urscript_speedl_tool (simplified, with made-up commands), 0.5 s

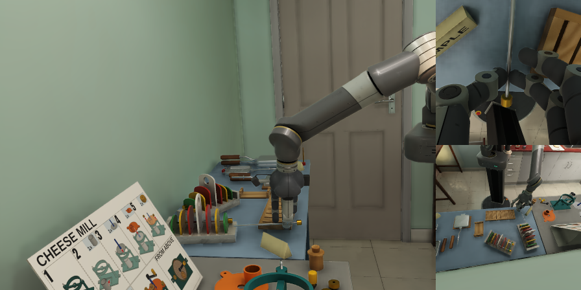R 166 498 1202, -3 98 20, 8 -20 98, 0, tips 0 -13 176, 30 21 179, 0 10 177, -30 73 178. Base. Camera 1395, -2 20 98, 100 8 0

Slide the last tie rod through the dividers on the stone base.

speedl(in_tool([0.018, -0.002, 0.009, 0.00, 0.00, 0.00]), a=5)
rq_move(255)
set_thumb([0.000, 0.000, 0.000])
set_index([0.000, 0.000, 0.000])
set_middle([0.000, 0.000, 0.000])
set_ring([0.000, 0.000, 0.000])
set_base([0.000, 0.000, 0.000])
